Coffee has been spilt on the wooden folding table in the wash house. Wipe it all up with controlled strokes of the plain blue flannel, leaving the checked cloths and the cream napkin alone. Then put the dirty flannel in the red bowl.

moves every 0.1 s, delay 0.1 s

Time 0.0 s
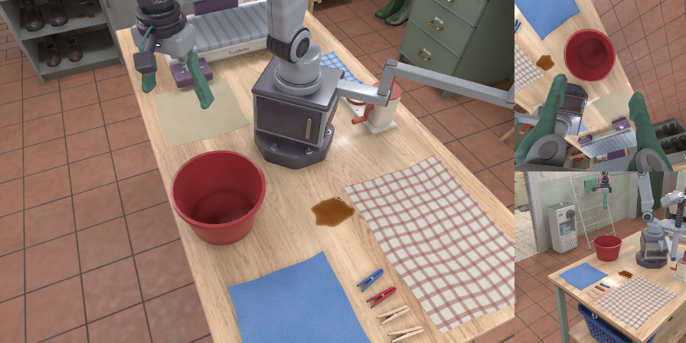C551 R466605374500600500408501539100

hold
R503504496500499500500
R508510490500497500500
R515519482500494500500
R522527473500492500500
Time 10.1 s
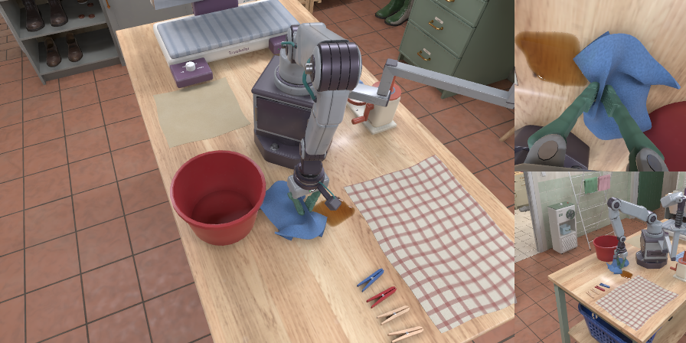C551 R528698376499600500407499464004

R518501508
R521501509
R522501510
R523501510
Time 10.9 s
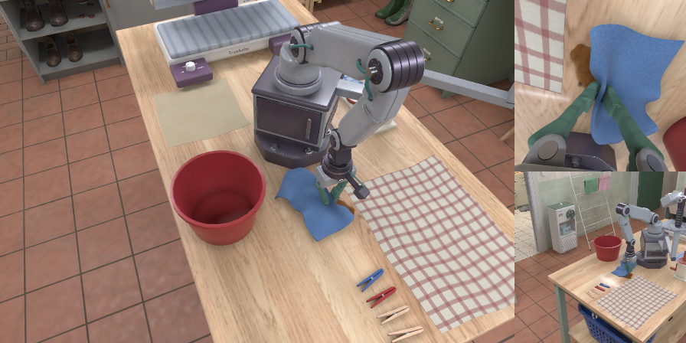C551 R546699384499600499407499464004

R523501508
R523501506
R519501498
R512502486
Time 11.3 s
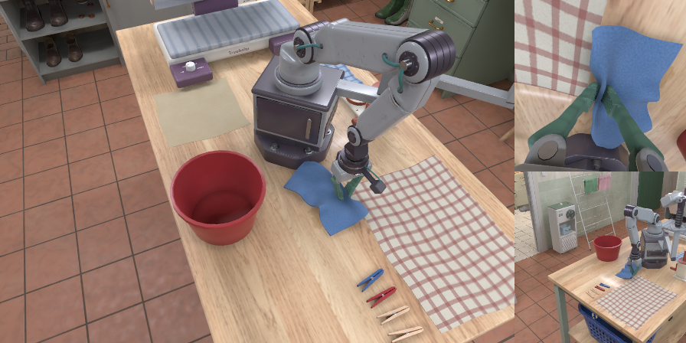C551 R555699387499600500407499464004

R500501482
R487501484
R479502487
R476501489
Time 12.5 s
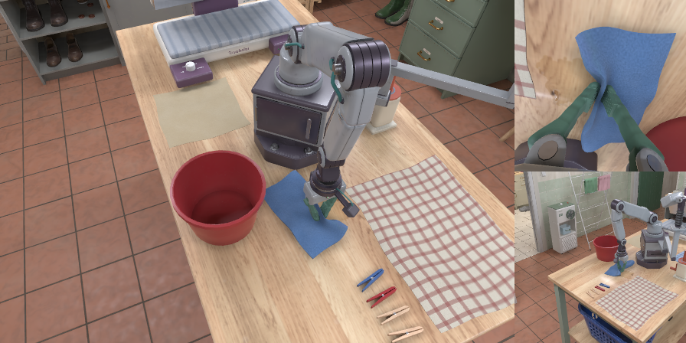C551 R537700371500600500407500464004

R519501494
R522502502
R523502507
R523501509
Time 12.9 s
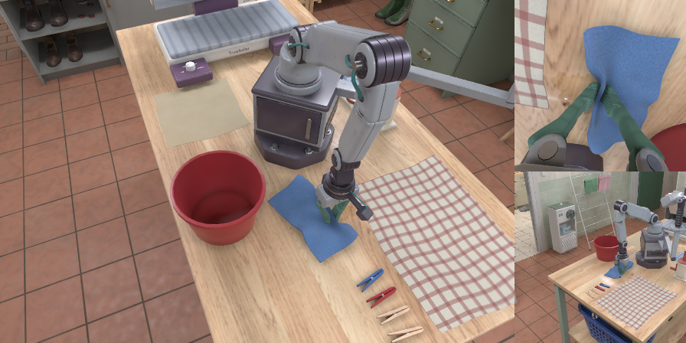C551 R545700370499600500407499464004

R523501509
R523502509
R523502508
R523501508
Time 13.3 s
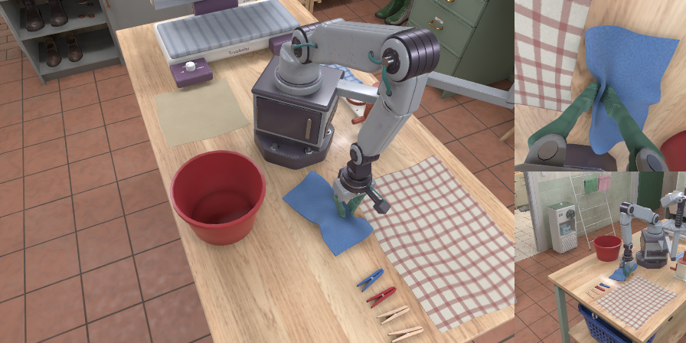C551 R555700374499600499407499464004

R521502500
R517502489
R506501483
R492502482
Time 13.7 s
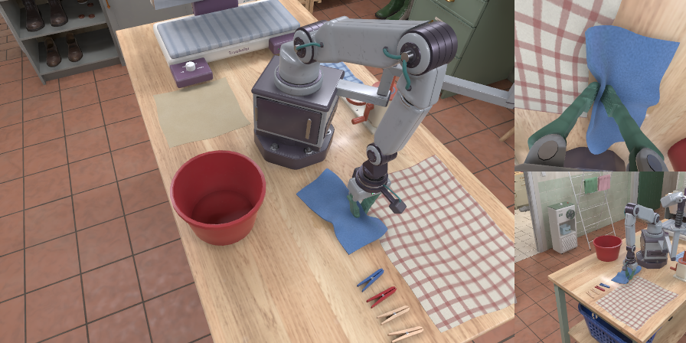C551 R563699372499600500407499464004

R481502485
R477501488
R476502490
R475502491
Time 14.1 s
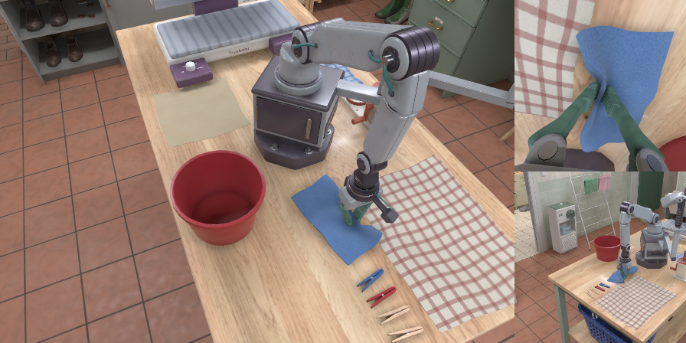C551 R555700367500600500407500464004

R475501491
R475502490
R475502490
R475501491
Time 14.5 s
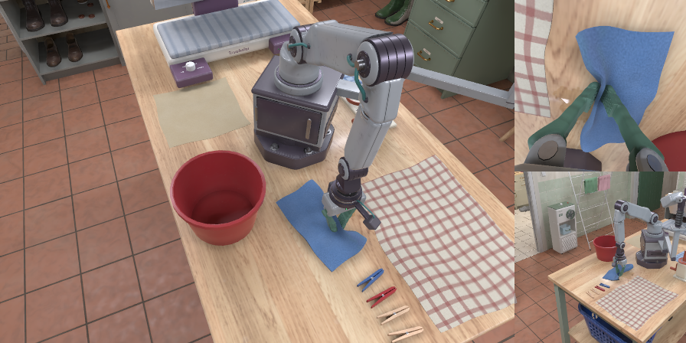C551 R546700364500600500407500464004

R477502491
R480502492
R485502495
hold
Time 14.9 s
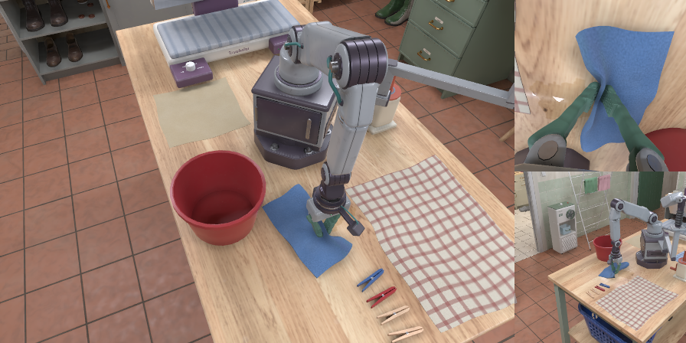C551 R537699360500600500407500464004

hold
hold
R500498500
R498491500
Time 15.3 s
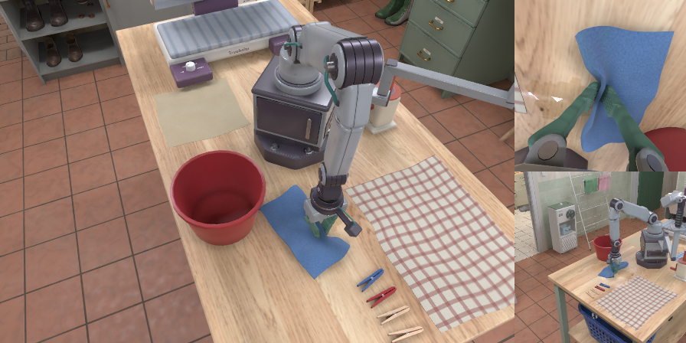C551 R536699360500600500407500464004

R496482500
R494468500
R494456500
R494449501
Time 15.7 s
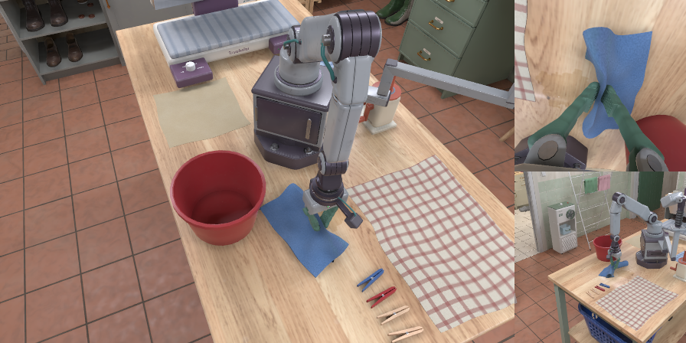C551 R535689360500600500407500464004

R494447501
R494447501
R493447502
R492447502
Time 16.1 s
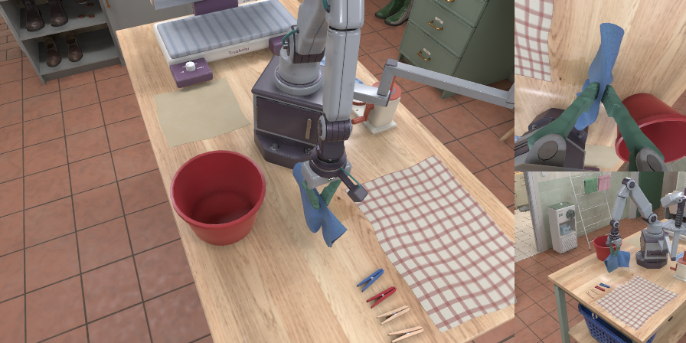C551 R532663361500600500407500464004

R489448502
R481452504
R472458506
R462469508501500501500
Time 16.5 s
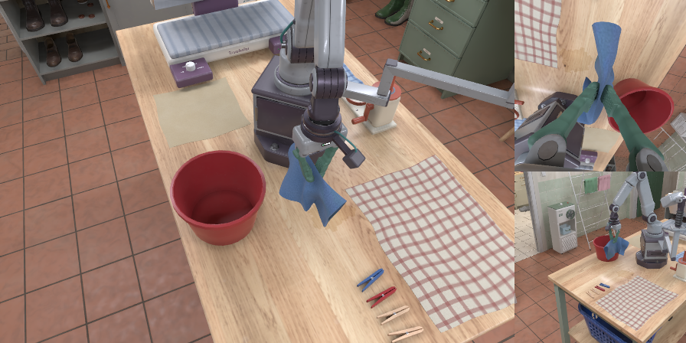C551 R526644362501600500407500464004

R453480510
R449490511
R447497511
R446501511
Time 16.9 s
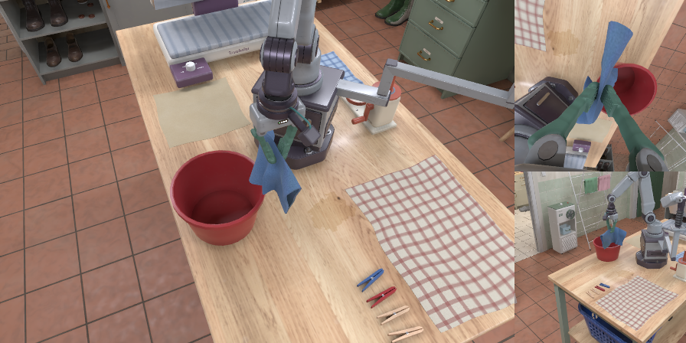C551 R503636367501600500407500464004

R447503512
R450507511
R455511509
R466513507
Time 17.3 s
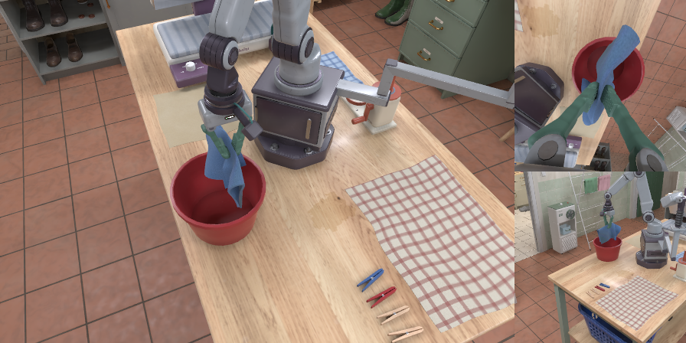C551 R482639371500600500407500464004

R478512505
R489508502
hold
hold
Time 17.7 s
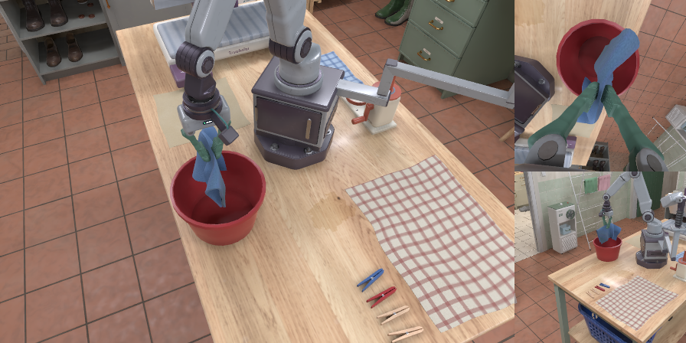C551 R476642373500600500407500464004

hold
hold
hold
hold
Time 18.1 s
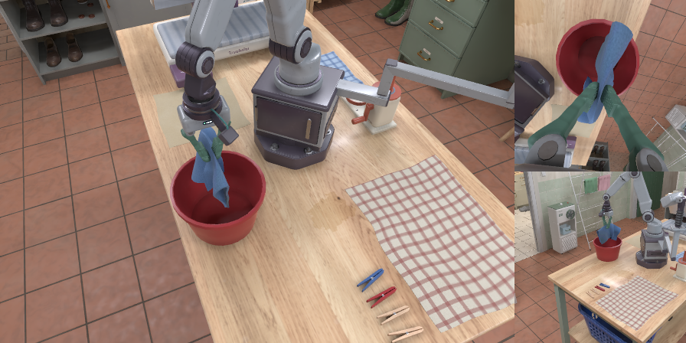C551 R476642372500600500407500464004

hold
hold
R500510500
R500521500
